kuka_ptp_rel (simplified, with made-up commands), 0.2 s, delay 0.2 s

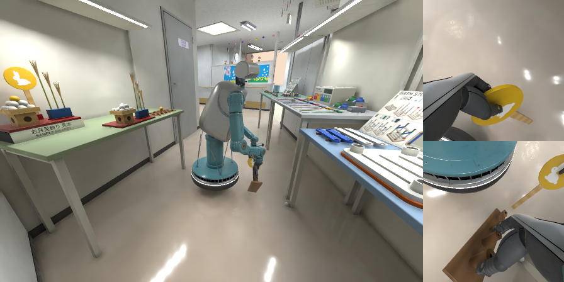R joints 31 17 -53 82 10 -78 -45, 372 -186 289, 3 -71 -71, -9 70 -71, 78, tips 15 4 125, 21 97 127, 4 96 126. L joints 22 25 -38 76 26 -58 127, 385 200 241, 6 -65 -75, 16 -74 65, 3, tips 16 -38 124, 22 -56 125, 4 -57 125. Torso joints 18. Base. Camera 224 -1296 1036, -18 91 -37, 98 19 -1

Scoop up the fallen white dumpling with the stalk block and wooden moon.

R: GRIP(63.1)
L: GRIP(0.0)
SET_base({forward 21.2, left -11.1, turn_left 0.01})
